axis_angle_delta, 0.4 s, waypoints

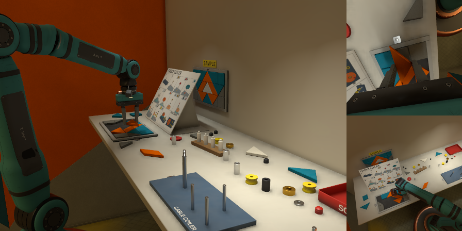R 502 91 71, 0 -1 -100, -94 35 0, 42. Camera -245 -1051 389, 64 74 -22, 75 -66 -3

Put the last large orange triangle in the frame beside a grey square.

position: 1.2 16.1 -0.1; rotation: 0.32 0.09 0.94 1.5; gripper: 3.9
